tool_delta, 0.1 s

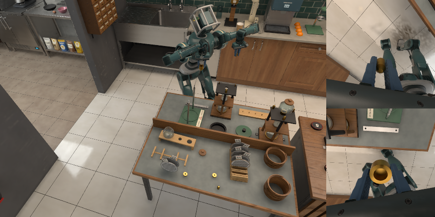R 274 1067 1491, 0 100 -1, -100 0 2, 39. L 625 1096 1690, 0 100 -1, -97 0 -26, 17. Base. Camera 1480, -4 73 69, 100 5 0

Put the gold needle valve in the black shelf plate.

R500500499500500500485 L500500500500500500483 B539516444
